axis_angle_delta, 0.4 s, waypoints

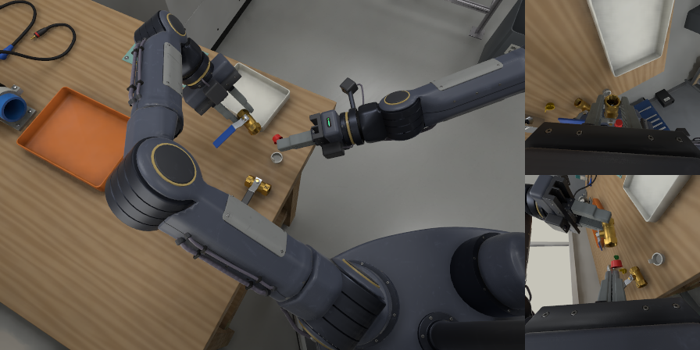R 373 225 116, 13 91 -39, 9 -40 -91, 0. L 472 298 103, -28 -51 -82, 40 -83 38, 28. Camera 46 302 779, 38 -3 -92, -18 -98 -4

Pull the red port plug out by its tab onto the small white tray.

right position: 3.8 -4.7 -0.6; rotation: -0.14 0.88 -0.45 17.6
left position: 0.0 1.2 -1.8; rotation: 0.93 0.38 0.04 7.7; gripper: 0.0
